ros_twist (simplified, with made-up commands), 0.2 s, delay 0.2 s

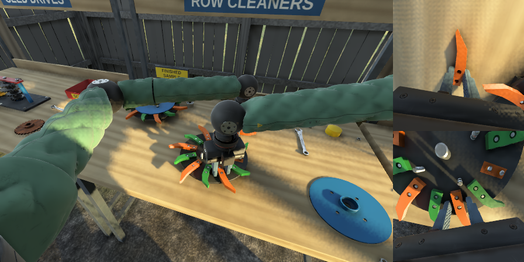R 520 68 51, 0 0 -100, 50 -87 0, 32. L 796 47 14, 0 0 -100, -100 8 0, 19. Base. Camera 146 28 515, 74 24 -63, 31 -95 0

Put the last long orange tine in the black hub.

right_twist: {linear: {x: 0.001, y: -0.034, z: 0.082}, angular: {x: -0.01, y: 0.01, z: -0.06}}
right_gripper: {position: 0.032}
left_twist: {linear: {x: -0.003, y: 0.001, z: 0.093}, angular: {x: 0.00, y: -0.01, z: 0.02}}
left_gripper: {position: 0.000}
cmd_vel: {linear: {x: 0.000, y: 0.000}, angular: {z: 0.00}}
